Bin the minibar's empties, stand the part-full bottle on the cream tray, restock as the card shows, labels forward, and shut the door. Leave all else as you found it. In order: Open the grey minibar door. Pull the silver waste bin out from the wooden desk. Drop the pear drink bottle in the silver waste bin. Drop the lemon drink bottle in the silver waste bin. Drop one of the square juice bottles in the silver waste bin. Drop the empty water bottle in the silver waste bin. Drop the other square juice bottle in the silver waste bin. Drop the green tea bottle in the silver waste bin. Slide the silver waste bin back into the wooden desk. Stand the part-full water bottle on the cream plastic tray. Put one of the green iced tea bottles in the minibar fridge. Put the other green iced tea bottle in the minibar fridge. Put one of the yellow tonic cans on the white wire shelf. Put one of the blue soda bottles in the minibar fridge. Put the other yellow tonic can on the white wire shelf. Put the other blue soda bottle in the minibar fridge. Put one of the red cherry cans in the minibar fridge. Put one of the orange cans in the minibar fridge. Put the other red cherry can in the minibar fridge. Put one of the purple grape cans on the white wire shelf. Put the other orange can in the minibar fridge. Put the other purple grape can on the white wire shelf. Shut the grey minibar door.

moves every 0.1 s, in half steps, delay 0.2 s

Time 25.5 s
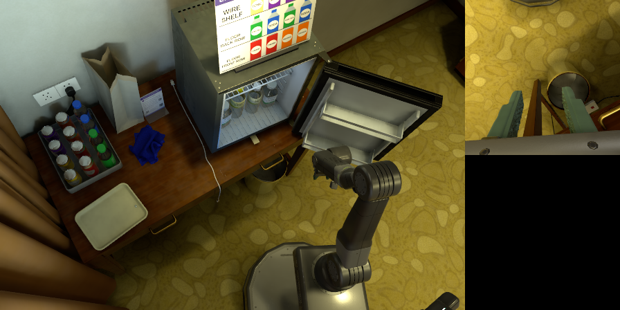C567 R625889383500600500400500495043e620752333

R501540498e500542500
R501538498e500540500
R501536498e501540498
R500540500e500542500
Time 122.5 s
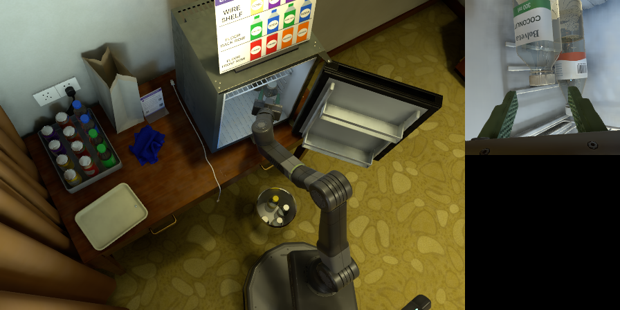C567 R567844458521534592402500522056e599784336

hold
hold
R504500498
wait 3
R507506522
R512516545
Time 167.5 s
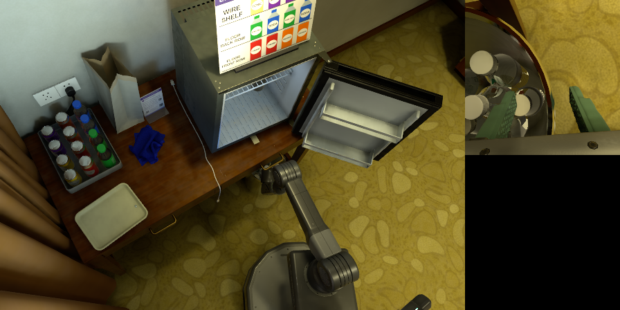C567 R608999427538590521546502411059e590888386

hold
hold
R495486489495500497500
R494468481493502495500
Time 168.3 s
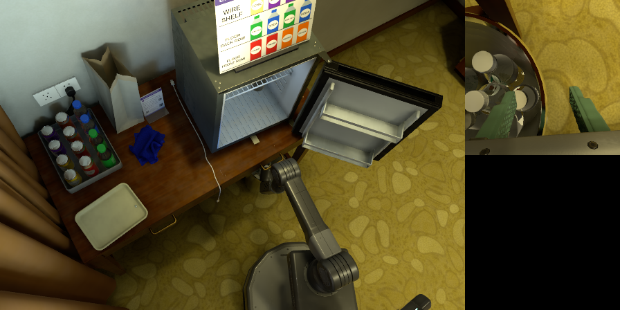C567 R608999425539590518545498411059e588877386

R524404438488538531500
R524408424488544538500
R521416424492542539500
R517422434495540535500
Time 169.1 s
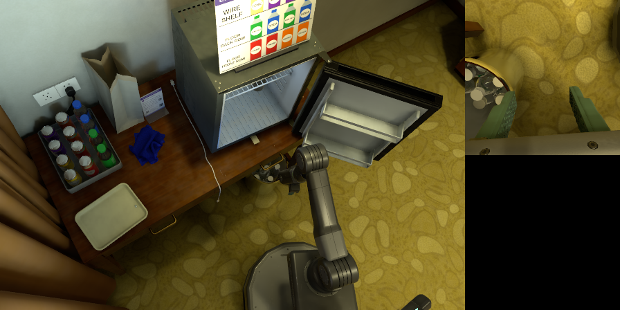C567 R616980400497600500494499400059e606831382

R511408456508542537500
R510398461513544541500
R509384470519550543500
R508374481523554543500
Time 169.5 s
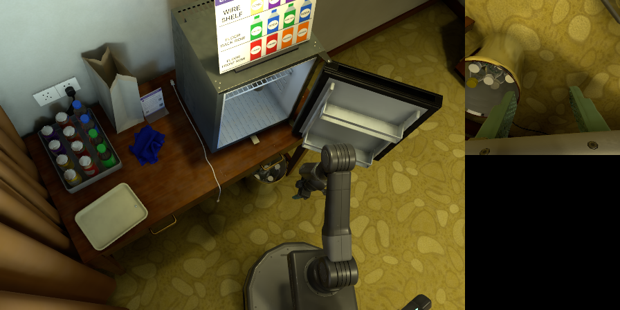C567 R618961390471595511463500407059e626811374

R507366493527554541500
R507362505531554539500
R506364509533552533500
R508374510534548529500
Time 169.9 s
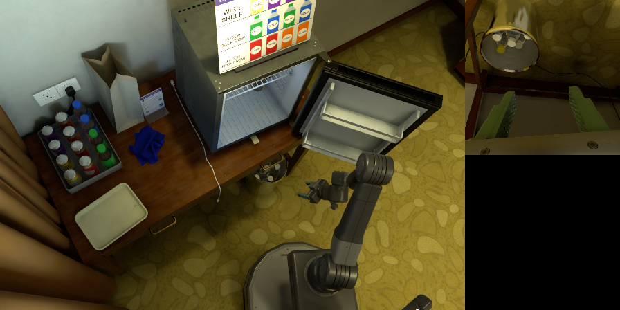C567 R620932388456578544429500429059e645792355

R509402509529536521500
R507434507521524512500
R504466505511514505500
hold
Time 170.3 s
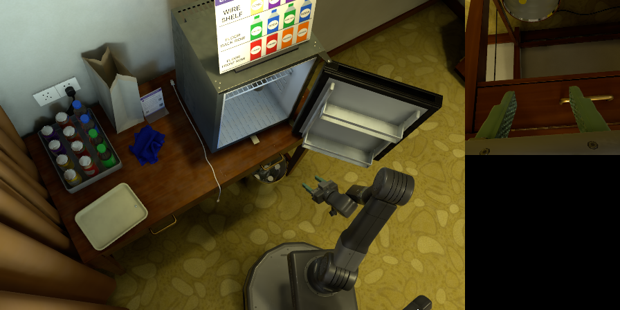C567 R621911389462561570413501451059e648782339

R500498500502500501500
hold
R500498500
R500492500e502494501
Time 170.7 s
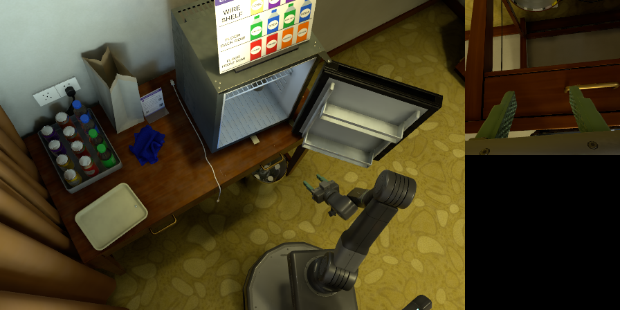C567 R622910389463559572412501453059e648781338

R500480500e502480501
R500466500e502466501
R500454500e496456495
R498444499e493448483
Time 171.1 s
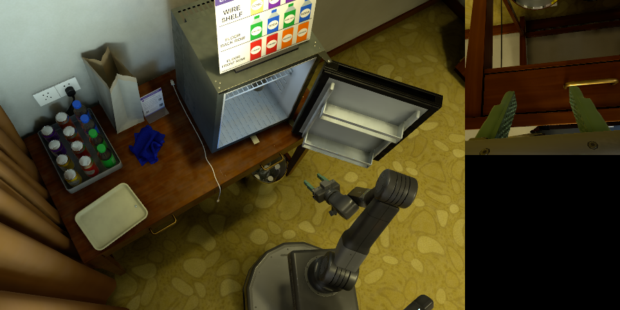C567 R622906390463559572412501453059e648777338

R498448499e495452489
R498454499e500456497
R500460500e502460504
R500460500e502460504
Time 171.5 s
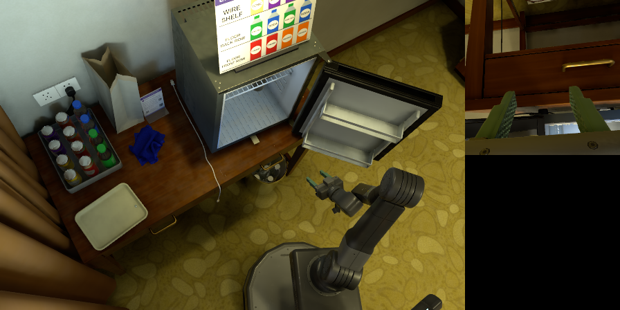C567 R622895390463559572412501453059e647766335

R501458498e502460501
R500458497e500458500
R498458499e500458500
R498458499e500460503
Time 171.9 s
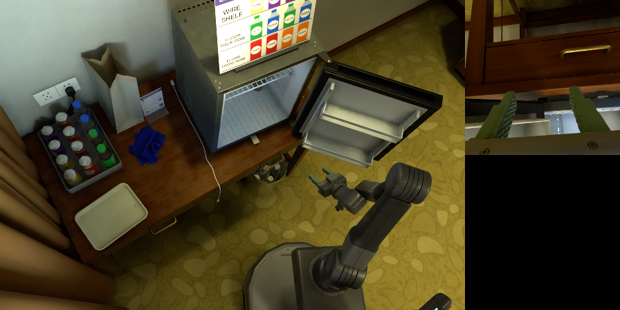C567 R622886390463559572412501453059e647757336

R500462500e506462509
R500472500e511472520
hold
hold
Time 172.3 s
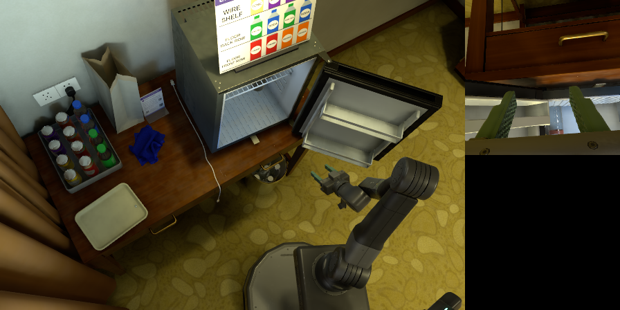C567 R622878390463559572412501453059e648749338

hold
R500496497
hold
hold
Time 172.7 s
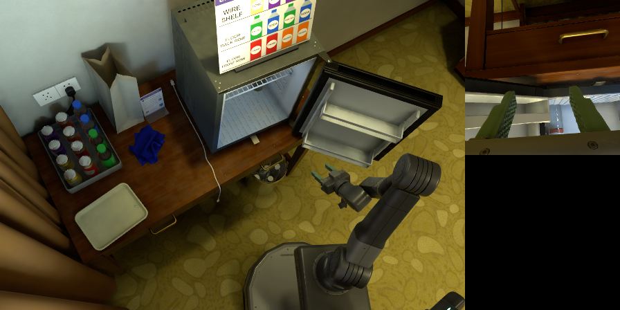C567 R622878390463559572412501453059e648749338

B503506500
B508517500
B515530500
R494500501500500500500 B520541500
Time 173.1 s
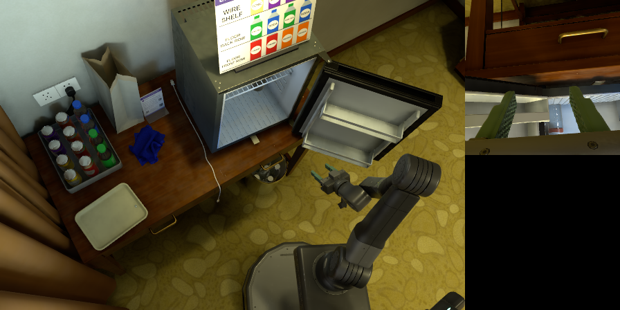C567 R619877391462559572412501453059e645749339

B524549500
B525553501
B525551501
B522545500
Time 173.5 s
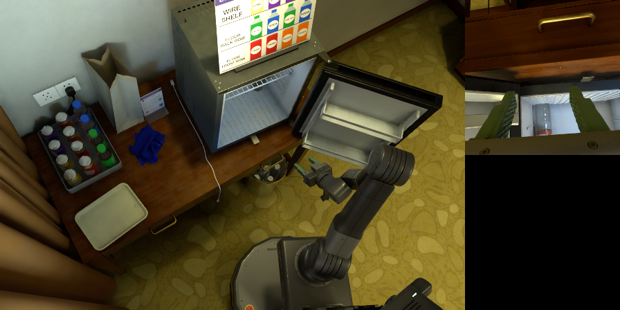C567 R598878399462559572412501453059e625749348

B518536500
B512524500
B505511500
B501508500
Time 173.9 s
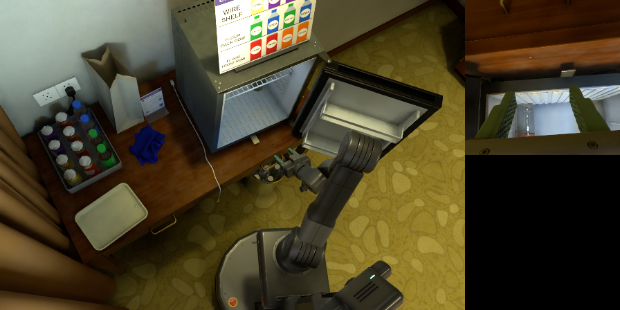C567 R581878407463559572412501453059e608749355

B501518500
B504534501
B506548501
B507556501
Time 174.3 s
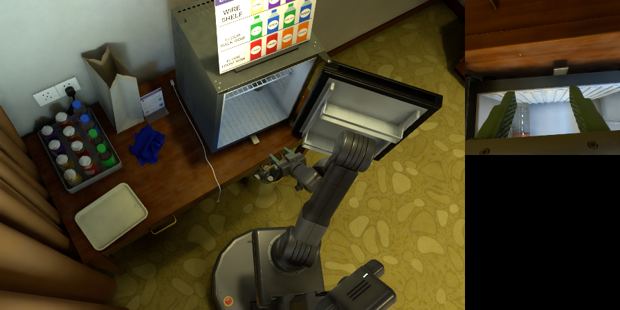C567 R574877407462559572412500453059e600749355

B507558500
B506556500
B505549500
B504539501
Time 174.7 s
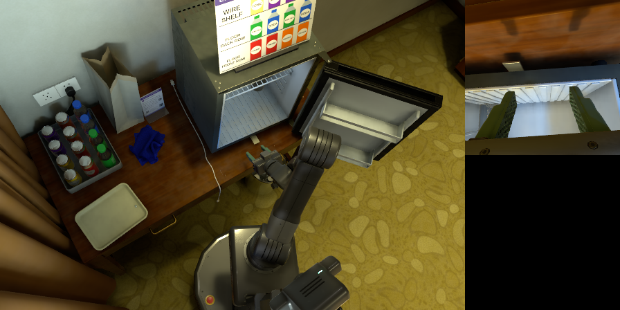C567 R548878408462559571412501453059e575749357

B503525501
hold
hold
hold
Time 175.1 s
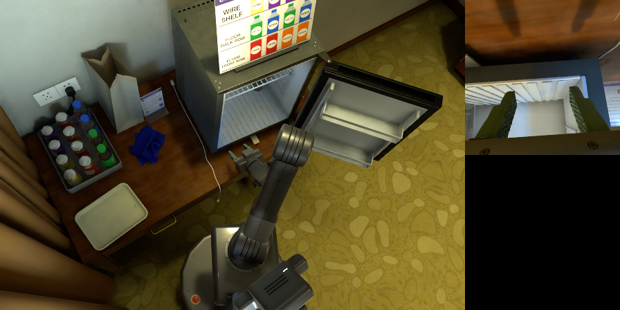C567 R535878409462559571412501453059e563749357

hold
hold
hold
hold
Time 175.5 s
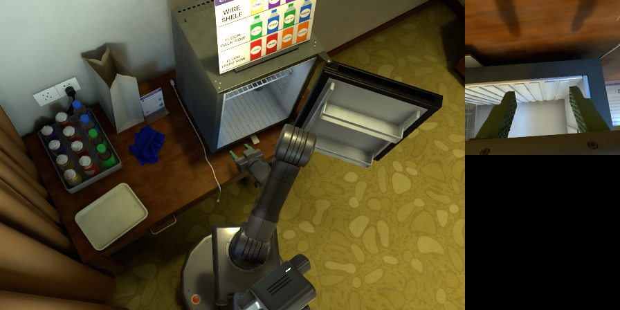C567 R537878409462559571412501453059e564749357

R504478518507496505491
R510452541513490509500
R516428563521484512500
R519412580527482517500
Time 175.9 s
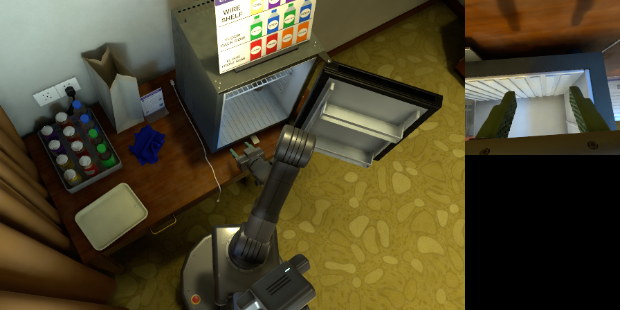C567 R538873413458554573414500450053e563748355

R524408593531486519500
R531410601533496523500
R536416609538508527500
R541424612540520526500
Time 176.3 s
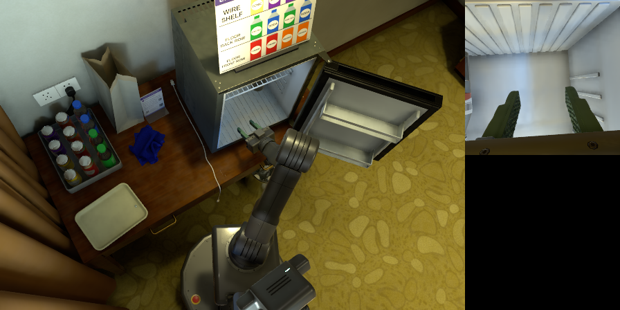C567 R543854433445531577419500442050e566748354

R546432618546534525500
R550440619550542523500
R551448615549546520500
R549452604546546515500
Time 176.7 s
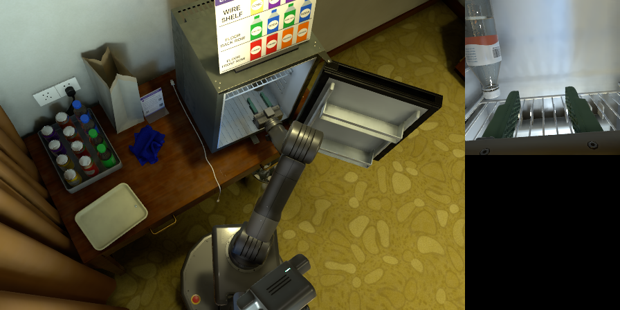C567 R553839458460494591408500460050e571757366

R539464577537536509500
R527476549525526506500
R514488522513514502500
R504496505504506501500
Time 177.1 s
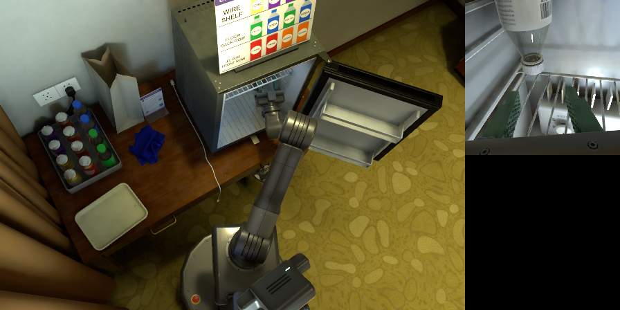C567 R561831476486466593401500485050e571767379

hold
hold
hold
hold
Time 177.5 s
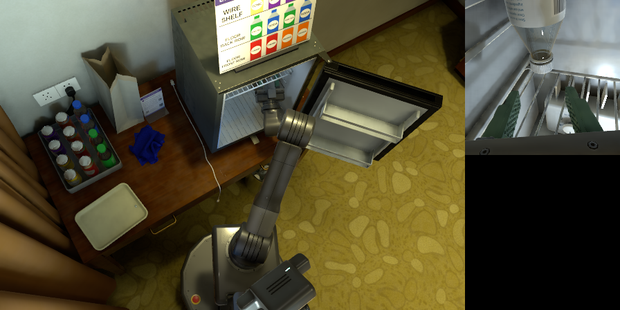C567 R562830477488464593401500487050e570768380

R497500498
hold
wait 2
R495498521
R491498547
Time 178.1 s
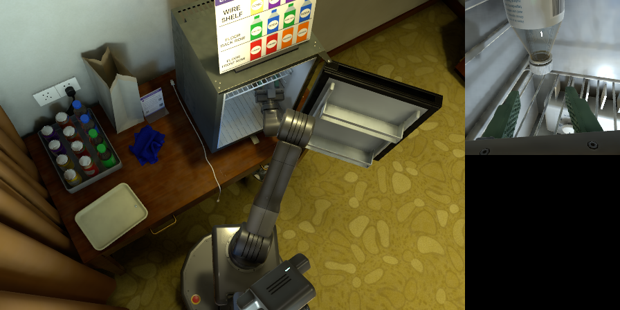C567 R562830477488464593401500487050e570768380

R489500564
R491498565
R492498556
R492496543
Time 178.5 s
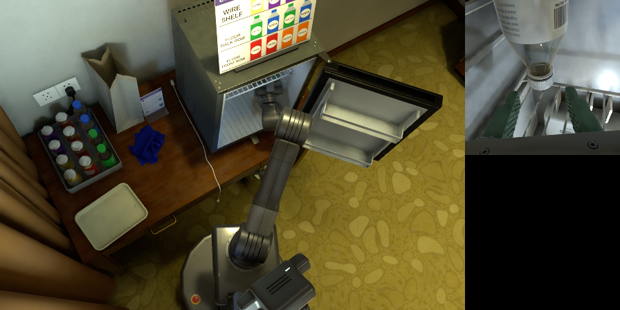C567 R560831488488464593401500487050e568773385

R497498522
hold
R500498497
hold
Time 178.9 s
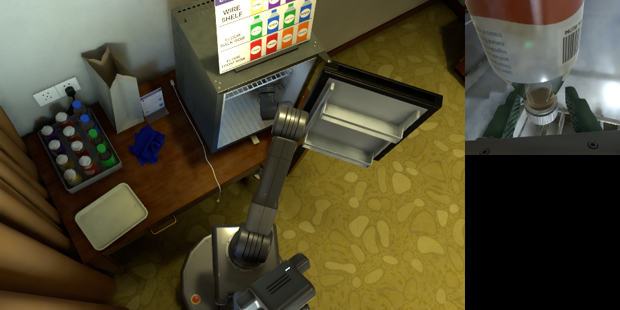C567 R559830496488464593401500487050e567775388

R498498499500500500475
hold
hold
hold
hold
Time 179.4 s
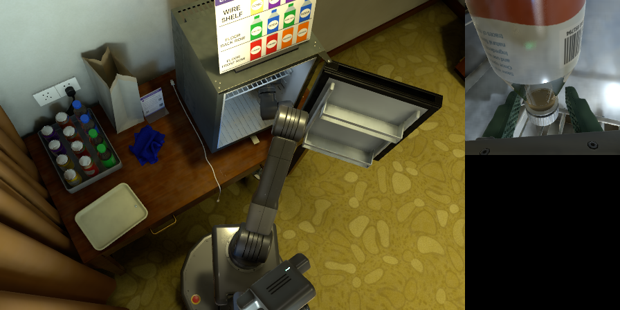C567 R559830496488464593401500487050e567775388

hold
hold
hold
R499488487
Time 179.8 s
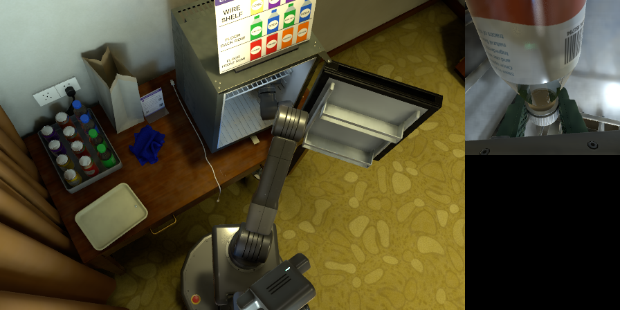C567 R559830496488464593401500487031e567775388

R500482476
R506482453
R511492432
R522496420
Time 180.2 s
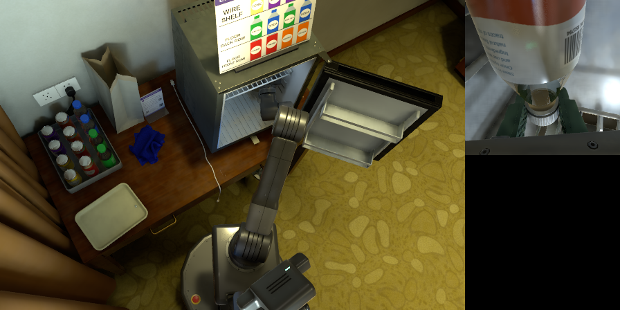C567 R559828493488464593401500487031e568771384

R533498413
R543498405
R549496400
R553498398
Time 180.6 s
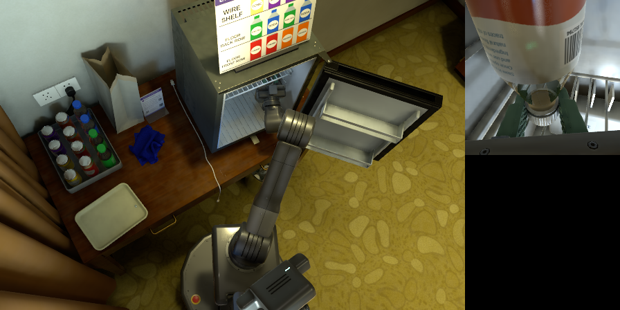C567 R565828475488465593401500488031e573765376

R551498397
R540494399502496501500
R522490400503492500500
R481482406501482498500
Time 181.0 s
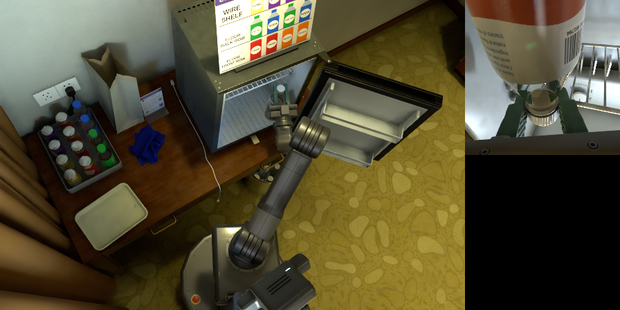C567 R576828453488465593401500487031e581760366

R438472412500474500500
R404464417500466500500
R388464423501462498500
R381468425503460500500
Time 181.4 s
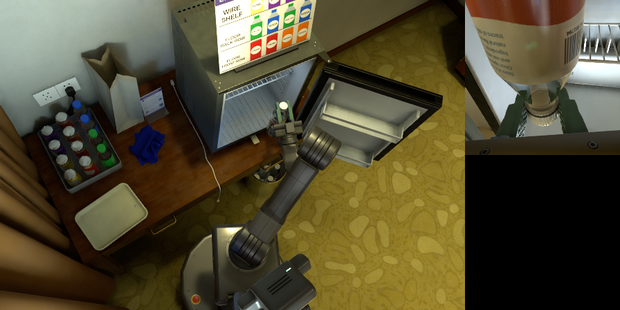C567 R569824433475465590404500473031e580753355

R378472423502458501500
R378478423500458500500
R379482422501458498500
R377488420501458498500
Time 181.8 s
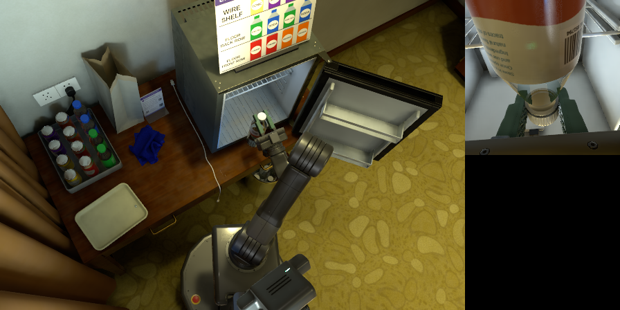C567 R544818417450464579415500447031e570746349

R376494422501456498500
R376498422500456500500
R379504422500458500500
R380506420501458498500
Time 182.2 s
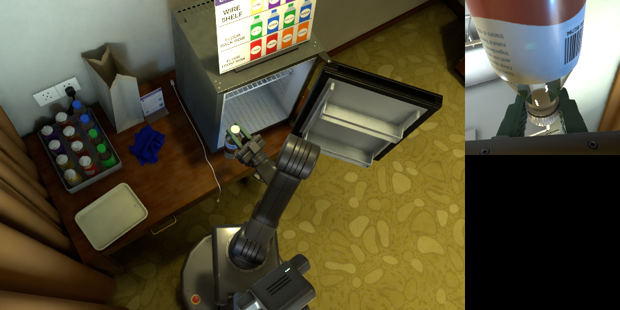C567 R518816401428464560436500423031e560744348

R380508420501458498500
R380508420501458498500
R380508420498456499500
R382508421500456497500
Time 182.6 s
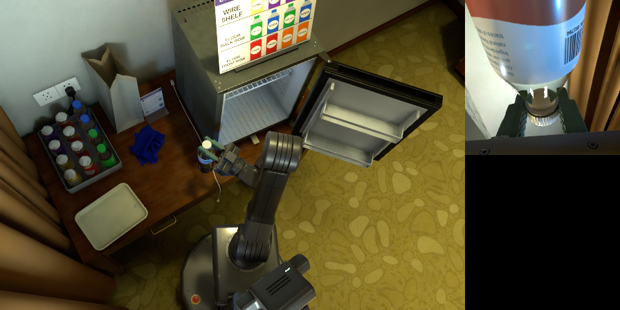C567 R492817384414465536461500408031e547745352

R384510422501458498500
R384512422501460498500
R384514422500462500500
R384516425500466500500
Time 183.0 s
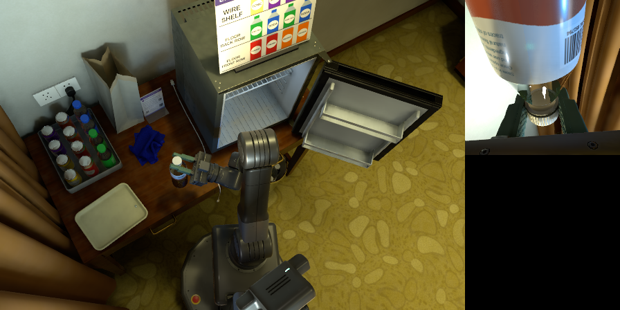C567 R467819367407465508491500400031e530747353

R384520428500468500500
R385526431501470498500
R384530435501474498500
R385536441500480500500
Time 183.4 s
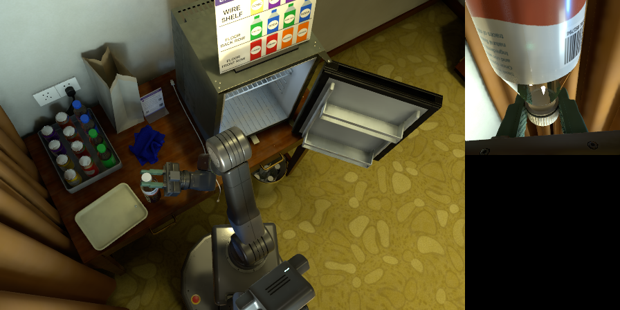C567 R442823352408465485516500401031e510752353

R386540443500482500500
R388542447500484500500
R397542451500488500500
R422542464500492500500
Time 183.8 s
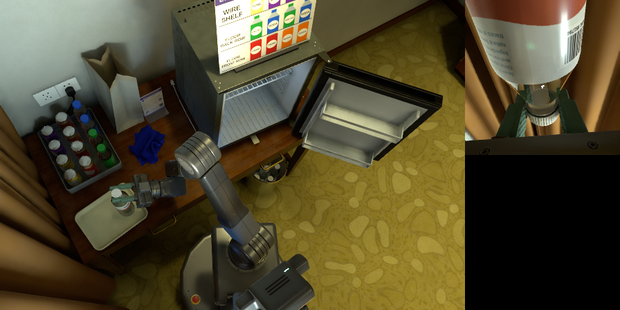C567 R417831339411465471531500405031e489762350

R450540477500494500500
R478534489
R495524497
R501512498
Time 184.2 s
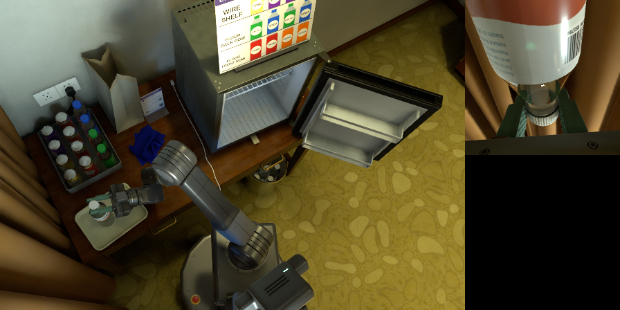C567 R402840333413464466536500407031e478771350

hold
hold
R501500498500500500516
hold
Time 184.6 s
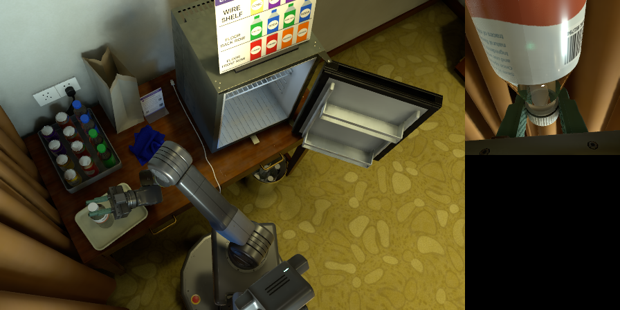C567 R402843333413465466536500407031e477772350

hold
hold
hold
hold
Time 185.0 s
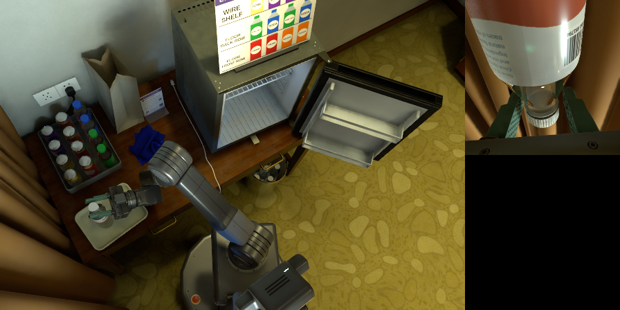C567 R402843333413465466536500407047e477772350

hold
hold
R506498499
hold
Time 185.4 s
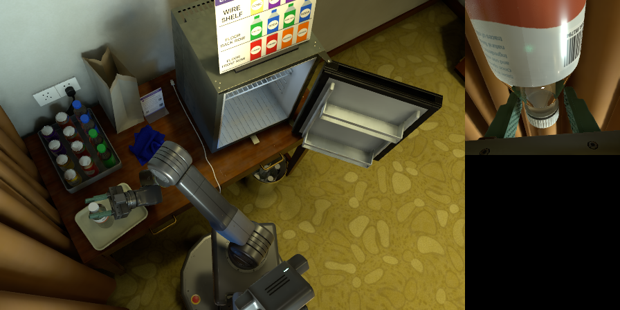C567 R402843333413465466536500407047e477772350

hold
hold
R510472503
R521446508
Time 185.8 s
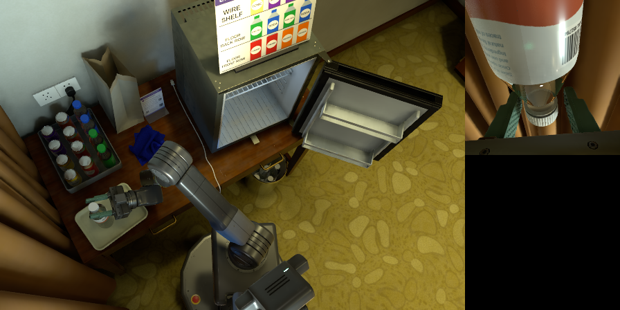C567 R403843333413465466536500407047e477772350

R529436511503500495500
R531448512506498485500
R530482514513496468500
R527520517519494452500
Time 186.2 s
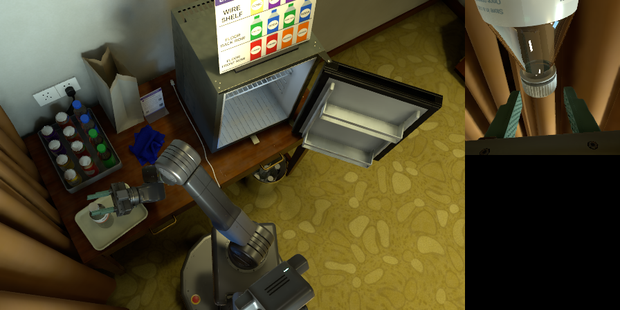C567 R407833334412468465537500407047e489760346

R523534526526490442500
R518530537530486438500
R513512551532482437500
R506496561533478440500
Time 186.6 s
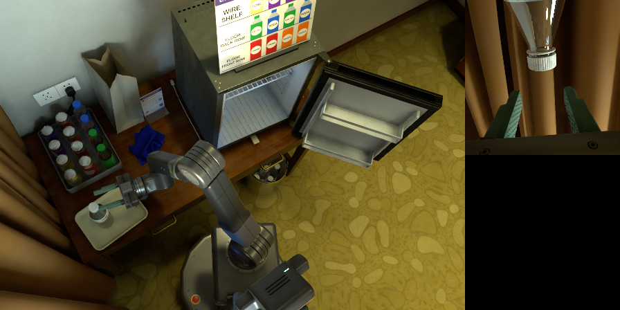C567 R412836339410507457543500410047e505748338

R500482573536474442500
R497474581539472445500
R492474590543468447500
R491484596545464451500
